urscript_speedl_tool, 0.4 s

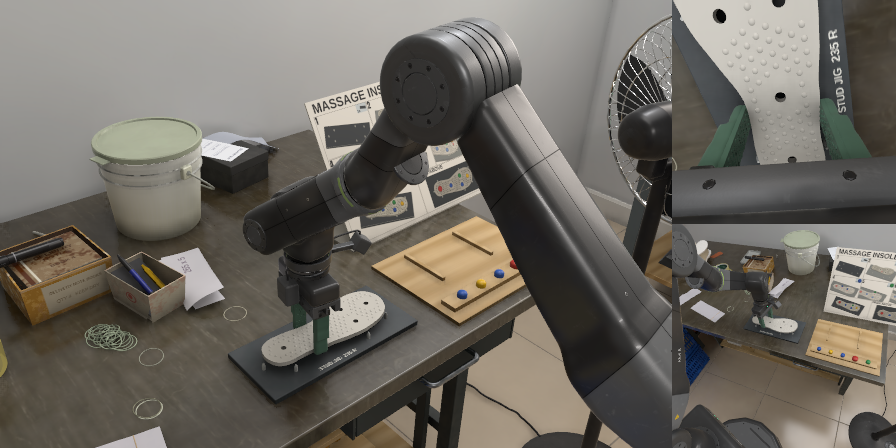R -38 686 830, 1 100 0, 51 0 -86, 58. Base. Camera 1473, 0 51 86, 100 0 0

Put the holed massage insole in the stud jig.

speedl(in_tool([0.000, 0.000, 0.031, 0.00, 0.00, 0.00]), a=5)
rq_move(144)
set_base([0.000, 0.000, 0.000])
